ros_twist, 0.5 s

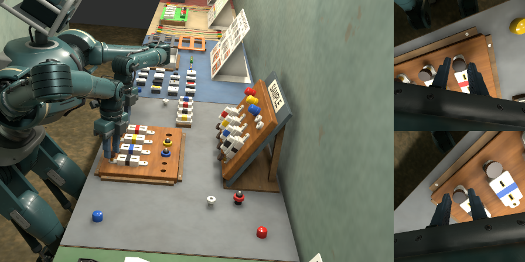R 301 -136 860, 0 0 -100, 35 94 0, 32. L 273 72 860, 0 0 -100, 42 91 0, 32. Base. Camera 696 -1318 1595, -10 88 -46, 98 15 8

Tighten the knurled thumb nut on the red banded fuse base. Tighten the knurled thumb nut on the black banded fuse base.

right_twist: {linear: {x: 0.000, y: 0.000, z: 0.000}, angular: {x: 0.00, y: 0.00, z: 2.25}}
right_gripper: {position: 0.032}
left_twist: {linear: {x: 0.001, y: -0.001, z: 0.000}, angular: {x: 0.00, y: 0.00, z: 2.24}}
left_gripper: {position: 0.032}
cmd_vel: {linear: {x: 0.000, y: 0.000}, angular: {z: 0.000}}
